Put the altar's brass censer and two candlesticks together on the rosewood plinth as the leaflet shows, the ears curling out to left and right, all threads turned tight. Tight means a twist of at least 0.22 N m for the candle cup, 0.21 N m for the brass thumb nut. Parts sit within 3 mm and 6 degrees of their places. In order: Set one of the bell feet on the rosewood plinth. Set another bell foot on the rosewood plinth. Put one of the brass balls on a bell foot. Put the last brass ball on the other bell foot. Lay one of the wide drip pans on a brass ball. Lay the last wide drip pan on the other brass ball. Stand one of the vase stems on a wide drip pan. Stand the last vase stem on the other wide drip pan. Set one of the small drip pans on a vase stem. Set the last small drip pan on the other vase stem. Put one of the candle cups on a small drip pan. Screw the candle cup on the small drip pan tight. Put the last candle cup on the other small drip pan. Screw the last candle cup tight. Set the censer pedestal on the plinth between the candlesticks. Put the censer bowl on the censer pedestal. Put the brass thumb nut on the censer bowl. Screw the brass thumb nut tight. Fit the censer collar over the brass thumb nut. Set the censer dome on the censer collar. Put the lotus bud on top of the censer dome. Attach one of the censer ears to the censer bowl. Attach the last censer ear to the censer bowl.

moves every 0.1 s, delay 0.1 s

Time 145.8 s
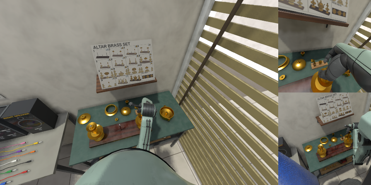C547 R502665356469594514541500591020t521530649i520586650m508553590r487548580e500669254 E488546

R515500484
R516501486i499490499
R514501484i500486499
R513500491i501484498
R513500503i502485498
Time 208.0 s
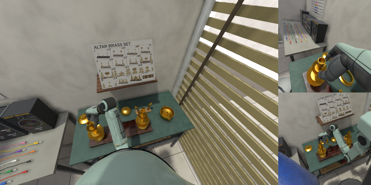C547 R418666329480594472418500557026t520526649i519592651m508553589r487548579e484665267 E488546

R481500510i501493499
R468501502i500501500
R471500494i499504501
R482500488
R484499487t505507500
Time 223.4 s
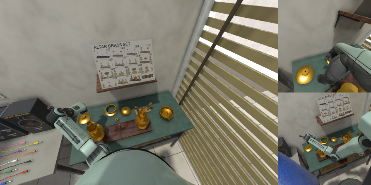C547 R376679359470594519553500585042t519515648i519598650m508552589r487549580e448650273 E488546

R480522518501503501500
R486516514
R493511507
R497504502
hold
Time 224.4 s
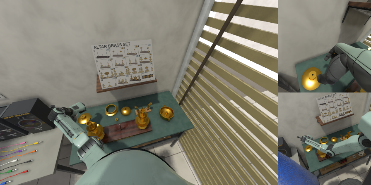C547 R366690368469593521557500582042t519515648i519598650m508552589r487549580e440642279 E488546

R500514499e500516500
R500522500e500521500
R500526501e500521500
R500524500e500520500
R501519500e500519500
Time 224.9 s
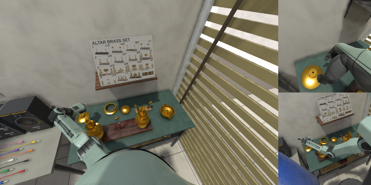C547 R366691368469593521557500582042t519515648i519598650m508552589r487549580e440642279 E488546

R501517500e500519500
R500519500e500519500
R500520500e499519500
R500519500e500519500
R500517500e500519500
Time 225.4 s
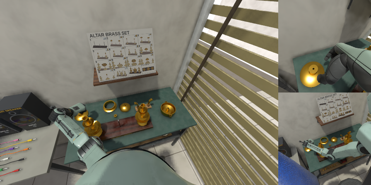C547 R366692368469593521557500582042t519515648i519598650m508552589r487549580e440642279 E488546

R500513499e499519500
R500506500e499513500
hold
R500500500
hold
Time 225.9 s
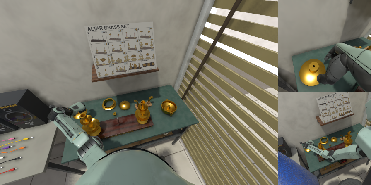C547 R366689368469593521557500582042t519515648i519598650m508552589r487549580e440642279 E488546

hold
hold
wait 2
R495506504t500505500i500496500
R489512508t500507500i500495500
R486514510i500495500
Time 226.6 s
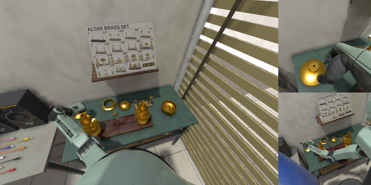C547 R365691369469593521557500582041t519515648i519598650m508552589r487549580e438641280 E488546

R487514509t500504500i500495500
R489511507t500503500i500495500
R492508505i500495500
R495506504t500503500i500495500
R497504503i500495500
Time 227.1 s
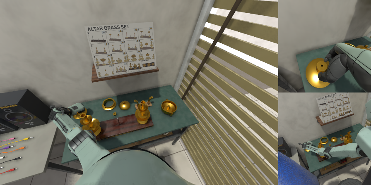C547 R358698373470593521557500582029t519523648i519590650m508552589r487549580e431630285 E488546

Rt500503500i500495500
Rt501503500i501495500
Rt501503501i500499500
Rt501504500i501494499
Rt501515497i502484496m500500497r500500497
Rt502525493i504474492m500500496r500500496
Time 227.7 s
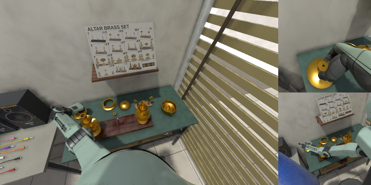C547 R358699374469593521557500582024t519526649i520585650m508552589r487549580e430628286 E488546

Rt502526493i504472492
Rt502527493i504472492m500500496r500500497
R500498500m500500496r500500497
R500491499m500500496r500500497
R501482498500499500500t502527492m500500496r500501497
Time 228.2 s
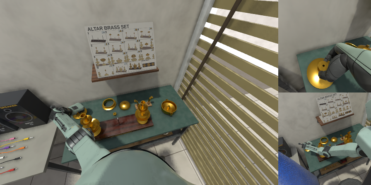C547 R358698374470593521557500582022t519527649i520583650m508553583r487549574e430628286 E488546

R504472496m500500496r500501497
R509466492501499501500
R512465490m500501497r500501497
R515465490500499500500
R517464490
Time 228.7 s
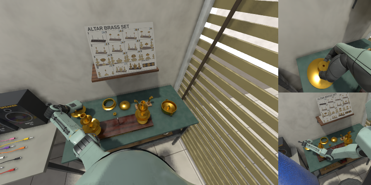C547 R362683370469593521556500583022t518527648i520583650m508553577r487550569e436637281 E488546

R522463490500499500500t504527493m500501499r500501498
R528462490500498500500
R534462491500496500500
R539464493500495500500
R544467494500493499500
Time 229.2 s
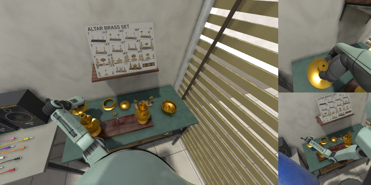C547 R377664365467592520551500586022t518527648i520583650m508554576r487551567e445646278 E488546

R547472496500491499500
R550477496500490500500
R552482496499488500500
R554486495499487499500
R554490494500486499500
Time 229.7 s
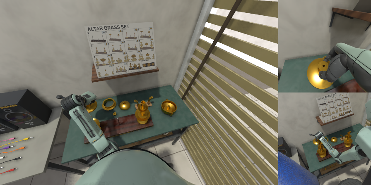C547 R403652362465593513534500594022t518527648i520583650m508554576r487551567e460655276 E488546

R554493491500485500500
R554496489500485500500
R553499487500485500500
R552502484500484500500
R550505481500484500500
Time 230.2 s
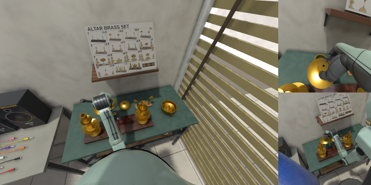C547 R432650355462593503506499600022t518527648i520583650m508554576r487551567e479663272 E488546

R549506479499485500500
R545508478499485500500t505527492
R538509479500487500500
R528510483500489500500
R516509489499493499500
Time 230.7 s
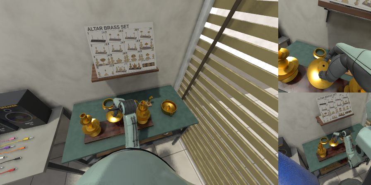C547 R456655343463593493479499598022t519527648i520583650m508554576r487551567e494667262 E488546

R507506495499496499500
hold
hold
hold
hold
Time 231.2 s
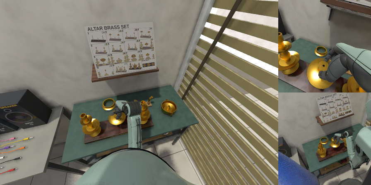C547 R459658341464593490473500596022t519527648i520583650m508554576r487551567e496668258 E488546

hold
R501499500
R501501500
R500502499
R500503499
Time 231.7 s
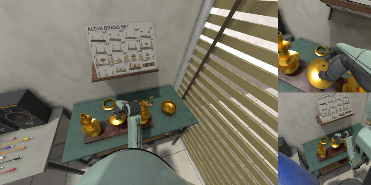C547 R459659341464593490473500596022t519527648i520583650m508554576r487551567e496668258 E488546

R500503500
R500503500
R500504500
R501504500
R501502499
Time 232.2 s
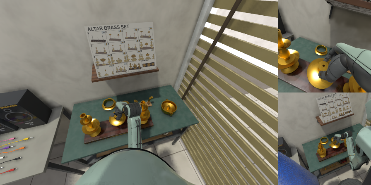C547 R459662341464593490473500596022t519527648i520583650m508554576r487551567e496668256 E488546

hold
hold
R500498500
hold
hold
R501505500
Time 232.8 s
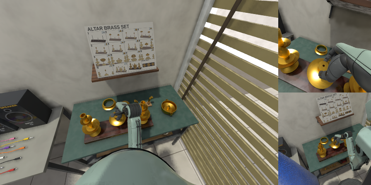C547 R459662341464593490473500596022t519527648i520583650m508554576r487551567e496669255 E488546

R501513500
R500523499
R500530499
R500536499
R501538500
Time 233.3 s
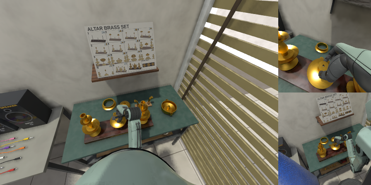C547 R459673341464593490473500596022t519527648i520583650m508554576r487551567e496669248 E488546

R501533500
R500525499
R500515499
R501508500
hold
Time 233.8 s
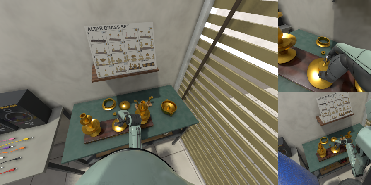C547 R459689341464593490473500596022t519527648i520583650m508554576r487551567e497670239 E488546

R500499500
hold
hold
R500501500t503521495i503479494
Rt501507499i501493499
Rt500499500i500501500
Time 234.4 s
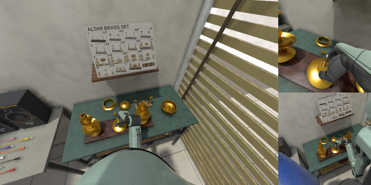C547 R459690341464593491473499596023t519527648i520583650m508554576r487551567e497670239 E488546

hold
Ri500501500
R501500500t500499500
R507497501t500498500i500502500
R514493504t500494500i500507500m500499504r500499504
R519489506t500494500i500508499m500498508r500498506
R518487507500499499500t500496500i500505499m500498509r500499506
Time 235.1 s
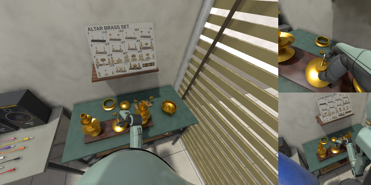C547 R462689342464593491474500596029t519523648i520588650m508554577r487551568e497670240 E488546

R509482512500499498500i500501500m500499508r500499507
R499476519500499497500m500500505r500499506
R493469527501500496500m500500504r500499505
R494465532501500496500
R500464536501499496500
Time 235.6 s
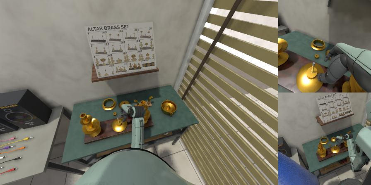C547 R466679349467594491472500596034t519519648i520593650m508552588r487549578e497669254 E488546

R509466538501497495500r500500501
R519472537501495495500
R529478535502494495500
R538486530502493496500
R544492526502492496500
